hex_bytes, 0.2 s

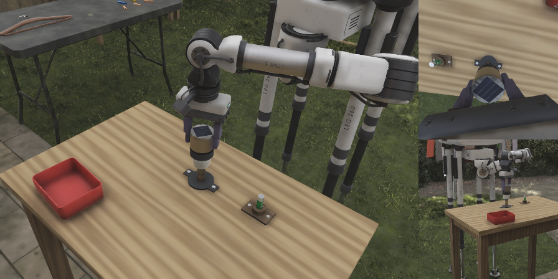R 3 504 658, 0 100 0, -95 0 32, 57. Base. Camera 637, 2 61 79, 100 -4 0

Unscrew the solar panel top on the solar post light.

8008008008017FD2F391F800800800
